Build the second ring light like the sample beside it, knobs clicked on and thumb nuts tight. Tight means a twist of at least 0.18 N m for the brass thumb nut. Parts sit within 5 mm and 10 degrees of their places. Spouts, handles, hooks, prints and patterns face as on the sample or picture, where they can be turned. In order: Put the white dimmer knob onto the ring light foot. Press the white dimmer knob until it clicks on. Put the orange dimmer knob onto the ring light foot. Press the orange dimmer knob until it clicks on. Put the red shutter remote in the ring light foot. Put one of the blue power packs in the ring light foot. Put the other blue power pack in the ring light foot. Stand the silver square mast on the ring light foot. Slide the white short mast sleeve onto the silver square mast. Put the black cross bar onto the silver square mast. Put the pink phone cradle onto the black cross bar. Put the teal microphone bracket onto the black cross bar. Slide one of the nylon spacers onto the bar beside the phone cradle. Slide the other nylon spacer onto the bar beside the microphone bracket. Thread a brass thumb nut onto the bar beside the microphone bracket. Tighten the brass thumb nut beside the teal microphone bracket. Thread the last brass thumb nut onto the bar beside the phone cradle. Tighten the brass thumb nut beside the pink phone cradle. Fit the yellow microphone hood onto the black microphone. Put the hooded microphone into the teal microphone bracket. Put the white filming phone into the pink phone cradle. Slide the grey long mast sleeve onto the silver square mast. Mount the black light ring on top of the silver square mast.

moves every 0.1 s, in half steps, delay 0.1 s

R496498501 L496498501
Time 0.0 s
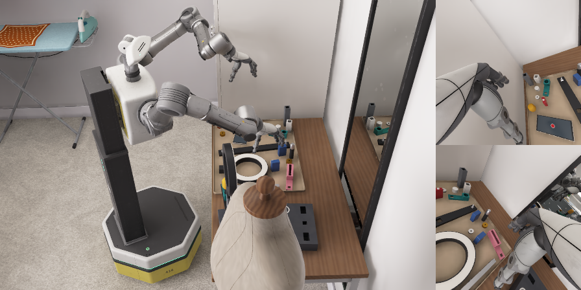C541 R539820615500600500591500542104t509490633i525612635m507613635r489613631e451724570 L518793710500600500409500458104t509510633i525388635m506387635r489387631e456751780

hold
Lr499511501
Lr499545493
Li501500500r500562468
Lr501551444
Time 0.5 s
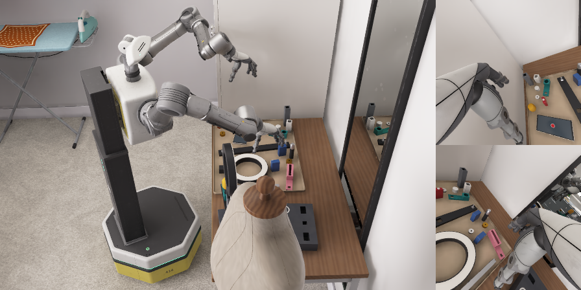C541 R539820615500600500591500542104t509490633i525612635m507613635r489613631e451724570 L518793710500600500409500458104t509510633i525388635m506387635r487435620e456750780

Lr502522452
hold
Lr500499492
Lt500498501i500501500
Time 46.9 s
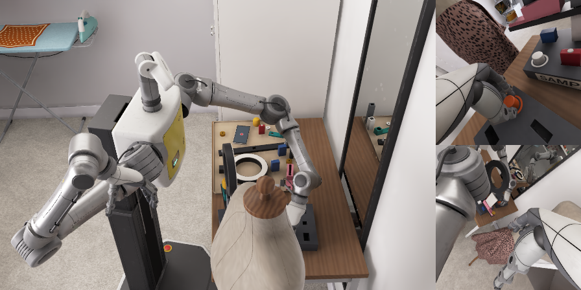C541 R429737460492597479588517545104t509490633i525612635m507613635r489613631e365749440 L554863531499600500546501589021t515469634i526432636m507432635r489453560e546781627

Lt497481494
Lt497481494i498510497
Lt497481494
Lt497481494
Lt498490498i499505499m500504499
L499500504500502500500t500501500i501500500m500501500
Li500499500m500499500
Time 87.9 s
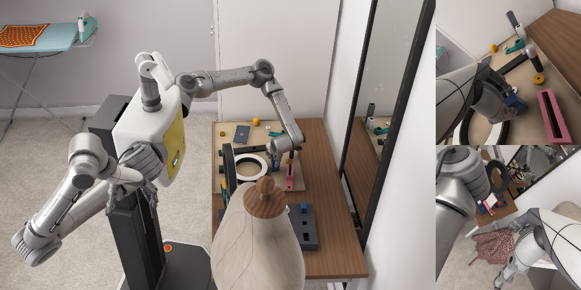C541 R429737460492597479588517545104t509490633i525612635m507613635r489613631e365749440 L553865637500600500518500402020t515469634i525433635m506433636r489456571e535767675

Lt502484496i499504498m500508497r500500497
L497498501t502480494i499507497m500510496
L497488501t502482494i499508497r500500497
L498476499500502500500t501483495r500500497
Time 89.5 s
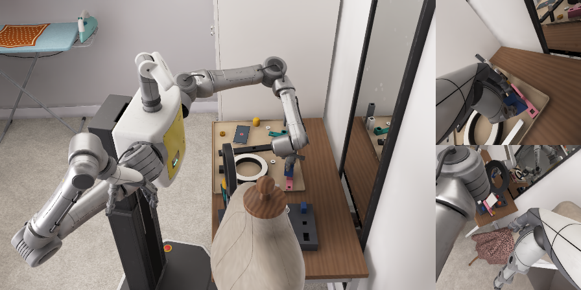C541 R429737460492597479588517545104t509490633i525612635m507613635r489613631e365750440 L565840600499600500455500410016t516466634i525433635m507434635r489454560e547752653

L514484431498538499500t501483495
L513484433498538499500t501483494
L511486432498538499500t501483494
L511488432500538500500t501483495
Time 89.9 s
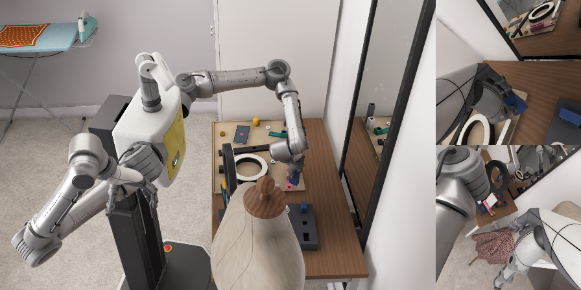C541 R429737460492597479588517545104t509490633i525612635m507613635r489613631e365750440 L568838585499600500433500426016t516466634i525433635m507434635r489454560e550750643

L512490430500538500500t501483495
L512490430499538497500t501483495
L508494429498538499500t501483495i499507498
L509496427498538499500t501483495
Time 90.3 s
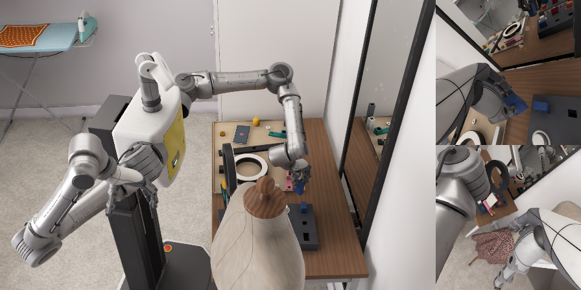C541 R429737460492597479588517545104t509490633i525612635m507613635r489613631e365750440 L571836570499600501415500448016t516466634i525433635m507434635r489454560e551748634

L510500425498538499500t501483495
L508502424498538499500t501483495
L505508419498538499500t501483495
L502516416496538499500t501483495
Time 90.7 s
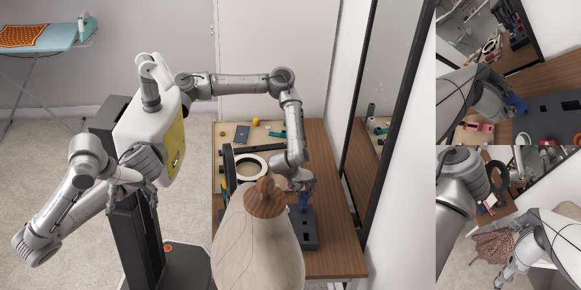C541 R429737460492597479588517545104t509490633i525612635m507613635r489613631e365749440 L573838553499600501404500473016t516466634i526433635m507434635r489454560e552748624

L501526413496538499500t501483495
L499536413498538499500t501483495
L499542425498530499500t501483495
L497546442498522499500t501483495
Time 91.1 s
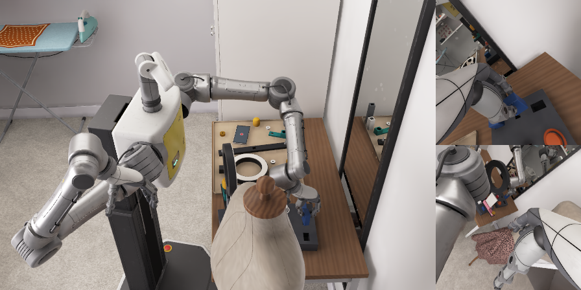C541 R429737460492597479588517545104t509490633i525612635m507613635r489613631e365749440 L573845535500600501400500499016t516466634i526433635m507434635r489454560e551754612

L497540465498514499500t501483495
L498528487t501483495
L498514499t501483495
Lt501483495
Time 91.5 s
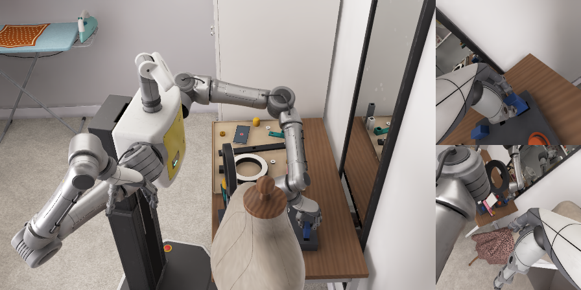C541 R429737460492597479588517545104t509490633i525612635m507613635r489613631e365749440 L573852530500600501400500505016t516466634i526433635m507434635r489454560e550759608

Lt501483495
L499496502498500499500t501483495
Lt501483495
Lt501483495
L499500504t501483495
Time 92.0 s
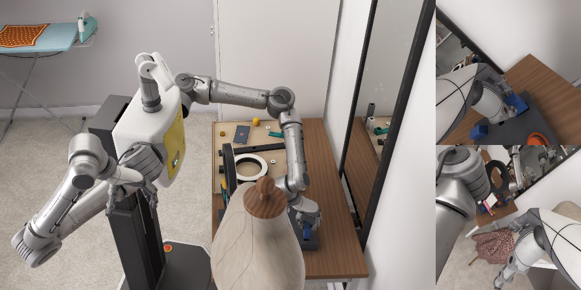C541 R429737460492597479588517545104t509490633i525612635m507613635r489613631e365749440 L573852530500600500400500505016t516466634i526433635m507434635r489454560e550759608

L501502504500502500500t501483495
L501504503t501483494
L501504503500502500500t501483494
L501504503501504498500t501483495
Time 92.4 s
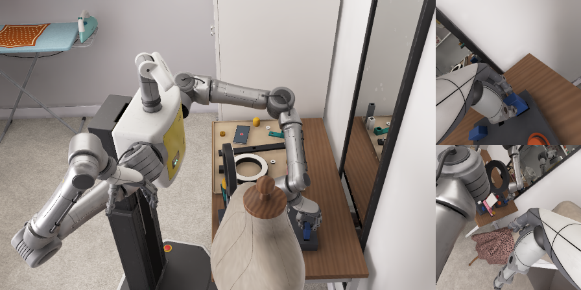C541 R429737460492597479588517545104t509490633i525612635m507613635r489613631e365749440 L574853530500600500400500507016t516466634i526433635m507434635r489454560e550759608

L503506503501504498500t501483495
L501508503t501483495
L499508504t501483495
L499508504t501483495
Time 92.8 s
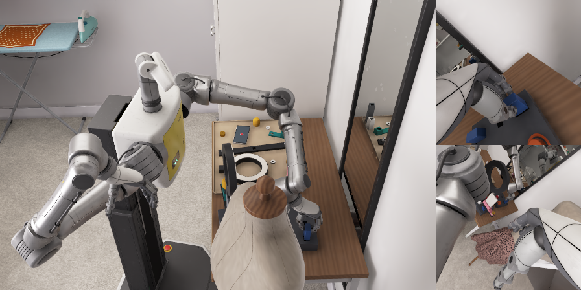C541 R429737460492597479588517545104t509490633i525612635m507613635r489613631e365749440 L574855530501600501400501508016t516466634i526433635m507434635r489454560e550760608

L499508502t501483495
L497508501t501483495
L497508503t501483495
L499508504t501483495
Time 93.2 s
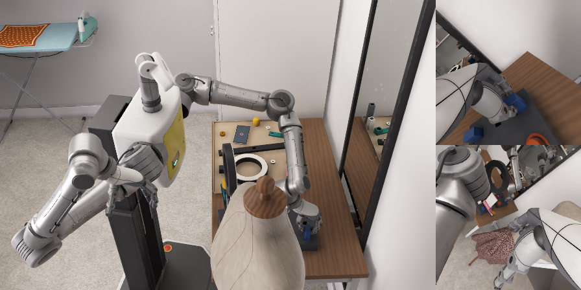C541 R429737460492597479588517545104t509490633i525612635m507613635r489613631e365749440 L574857530501600501400500508016t516466634i526433635m507434635r489454560e549762607

L499508502t501483495
L497508501t501483495
L497508501t501483495
L499508502t501483495
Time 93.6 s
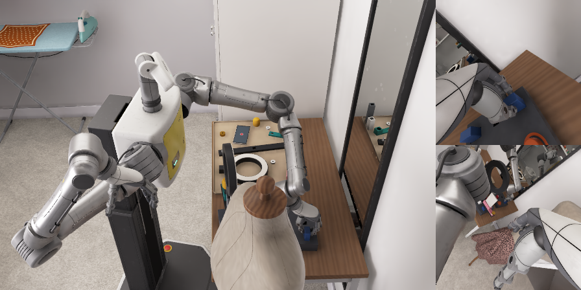C541 R429737460492597479588517545104t509490633i525612635m507613635r489613631e365749440 L574859530501600501400501508016t516466634i526433635m507434635r489454560e549764607

L499508502t501483495
L497506501t501483494
L497504503t501483494
L499502504t501483495
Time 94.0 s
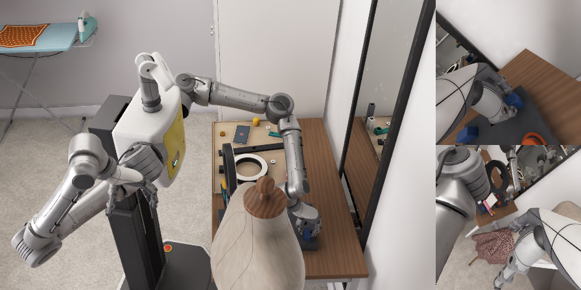C541 R429737460492597479588517545104t509490633i525612635m507613635r489613631e365749440 L574861530501600501400501508016t516466634i526433635m507434635r489454560e549765607

L499502502t501483495
Lt501483495
Lt501483495
Lt501483495
Lt501483495
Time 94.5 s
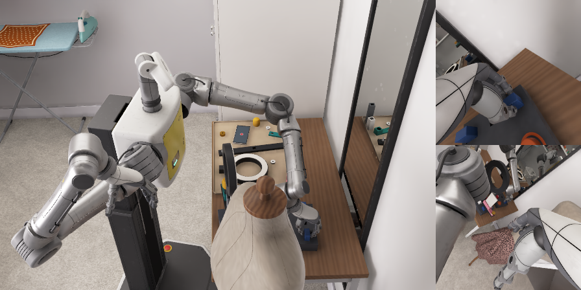C541 R429737460492597479588517545104t509490633i525612635m507613635r489613631e365749440 L574862530501600501400501508016t516466634i525433635m507434635r489454560e549765606

Lt501487496i499505498m500508497
Lt500496499i500502500m500503499
L499500504500502500500t500501500i500499500m500499500
hold
L499500502500500500500i500499500m500499500
Lt500501500i500499500m500499500
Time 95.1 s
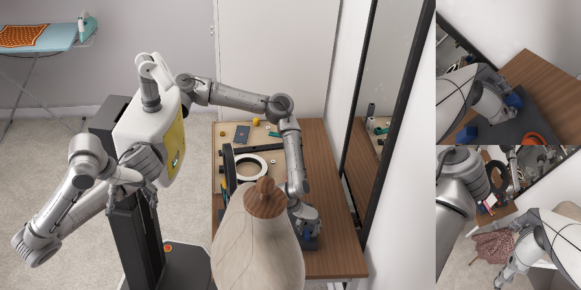C541 R429737460492597479588517545104t509490633i525612635m507613635r489613631e365749440 L574862530501600501400500509020t516468634i526432635m507432635r489454560e549765607

L497498501t500503500i500497500m500497500
Lt499506500i500494500m500492500r500501503
Lm500494500r500501506
Lt500502500r500501506
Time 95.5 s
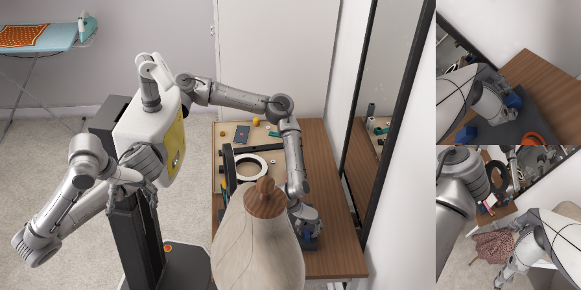C541 R429737460492597479588517545104t509490633i525612635m507613635r489613631e365749440 L574862530501600501400500509031t515473634i526426635m507426635r489455563e549765606

L499496504r500501506
L499486504r500501505
L499470504498504499500r500501504
L499448508498508499500
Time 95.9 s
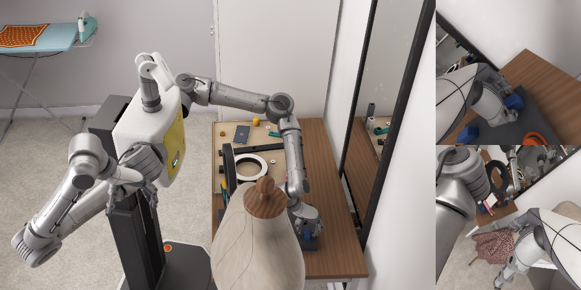C541 R429737460492597479588517545104t509490633i525612635m507613635r489613631e365749440 L574859530501600500400501510031t515473634i526426635m507425635r489456570e549763608

L500426517500510500500
L505410534500514500500
L506406549500518500500t500502500i500498500m500498500
L509408565500522500500t499506500i500494500m500494500
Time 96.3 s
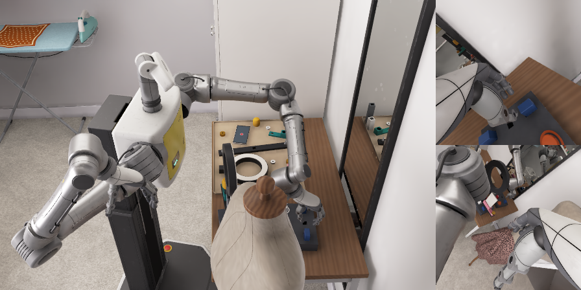C541 R429737460492597479588517545104t509490633i525612635m507613635r489613631e365749440 L575842536502600500402501520032t515473634i526425635m507425635r489456571e551750618

L509416577501524503500
L512428587501524503500
L513438596499524502500
L513448600499526502500
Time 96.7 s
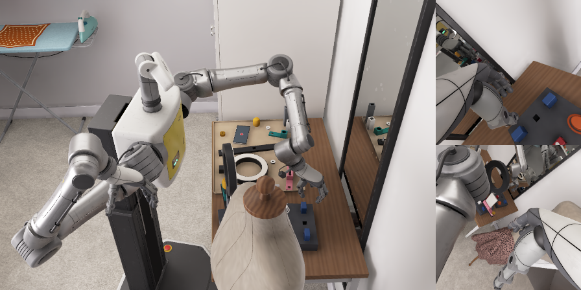C541 R429737460492597479588517545104t509490633i525612635m507613635r489613631e365750440 L578827553501600500407501536043t514479634i526420635m507419635r489456571e549736640

L514454605499526502500
L513460607500526500500
L509470607500526500500
L500492608501528503500
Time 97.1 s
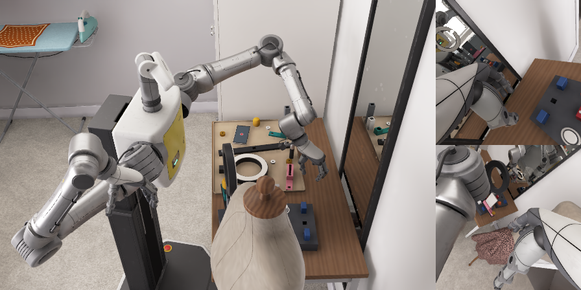C541 R429737460492597479588517545104t509490633i525612635m507613635r489613631e365750440 L580818575501600500416501554043t514479634i526420635m507419635r489456571e540729664

L490514605499528502500
L470542591499526502500
L448560575499524502500e465518558
L433564563500524500500e468518548
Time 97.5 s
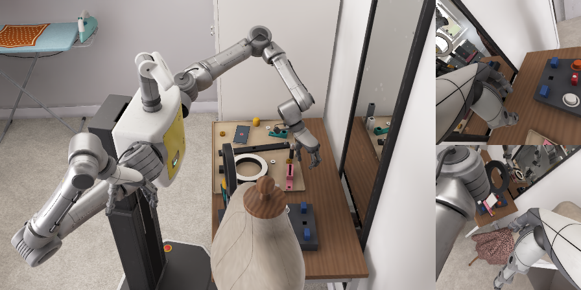C541 R429737461492597479588517545104t509490633i525612635m507613635r489613631e365750440 L574826594501600500428501569043t514479634i526420635m507419635r489456571e531730681

L426560559500522500500e466516547
L420558559499520502500
L420554559499518502500
L420552559500516500500
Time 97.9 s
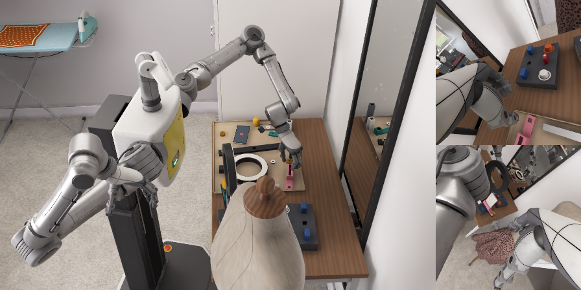C541 R429737460492597479588517545104t509490633i525612635m507613635r489613631e365749440 L559838606501600499439501579043t514479634i526420635m507419635r489456571e523734691

L419554556502512501500
L419558554501508503500
L423558551
L433558544
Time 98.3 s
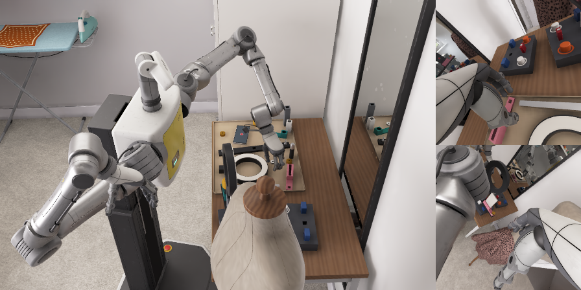C541 R429737461492597479588517545104t509490633i525612635m507613635r489613631e365749440 L542850617500600499444501583043t514479634i526420635m507419635r489456571e514741700

L447552534
L467542520
L484528509
hold
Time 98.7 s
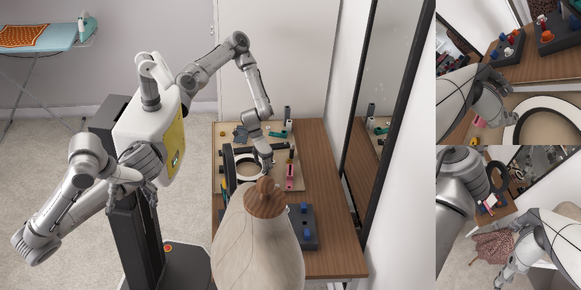C541 R429737461492597479588517545104t509490633i525612635m507613635r489613631e365749440 L535859622500600500444500583043t514479634i526420635m507419635r489456571e509748704

L497502501
hold
hold
hold
